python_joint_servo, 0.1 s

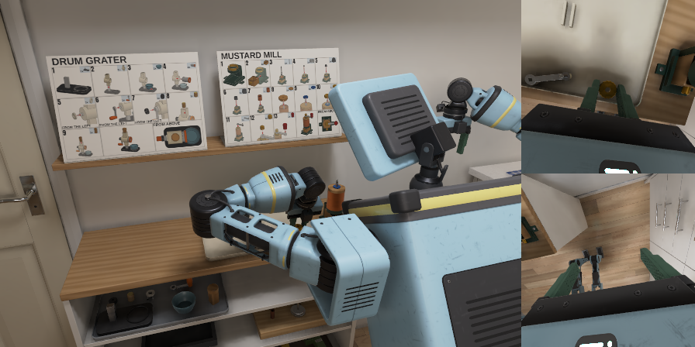R joints 163 58 -95 100 118 -115 47, 437 -334 276, 0 0 -100, 0 -100 0, 110. L joints 128 50 -87 133 76 -90 -97, 456 187 63, 38 0 -93, 0 -100 0, 31. Torso joints 329. Base. Camera -441 551 674, 89 -23 -40, -26 -97 -1
right.servo_j([2.847, 1.005, -1.655, 1.739, 2.059, -2.005, 0.827])
right.gripper.move(0.110)
left.servo_j([2.240, 0.872, -1.521, 2.325, 1.323, -1.576, -1.694])
left.gripper.move(0.031)
torso.move(0.329)
base.move(0.000, 0.000, 0.000)

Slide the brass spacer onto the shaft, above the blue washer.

right.servo_j([2.853, 1.003, -1.651, 1.734, 2.062, -2.011, 0.827])
left.servo_j([2.335, 0.724, -1.465, 2.236, 1.444, -1.643, -1.643])
left.gripper.move(0.023)
torso.move(0.325)
